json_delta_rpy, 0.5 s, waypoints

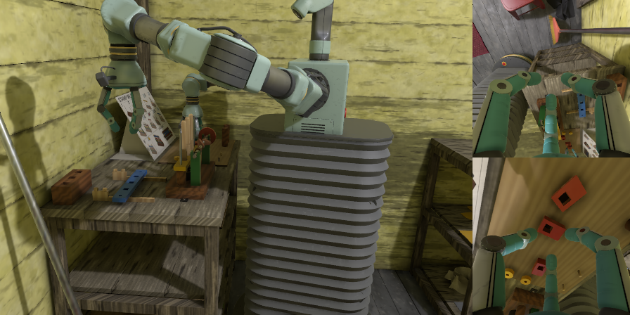R 580 -359 833, -1 0 -100, -98 -18 1, 47, tips 0 -31 147, 27 16 146, -27 16 147. L 429 479 1059, 0 0 -100, 87 50 0, 34, tips 0 25 146, 22 -13 146, -22 -13 147. Base. Camera -33 1277 1253, 23 -93 -29, -97 -25 3

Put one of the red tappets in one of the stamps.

{"right": {"position": {"x": 4.3, "y": -0.1, "z": -38.2}, "rotation": {"roll": 0.0, "pitch": -0.5, "yaw": 1.5}, "thumb": {"thumb_x": 0.0, "thumb_y": -0.1, "thumb_z": 0.0}, "index": {"index_x": 0.1, "index_y": 0.1, "index_z": -0.1}, "middle": {"middle_x": -0.1, "middle_y": 0.1, "middle_z": -0.1}}, "left": {"position": {"x": -0.8, "y": -0.1, "z": 0.4}, "thumb": {"thumb_x": 0.0, "thumb_y": -0.6, "thumb_z": 0.0}, "index": {"index_x": -0.1, "index_y": 0.1, "index_z": 0.0}, "middle": {"middle_x": 0.3, "middle_y": -0.2, "middle_z": -0.1}}}
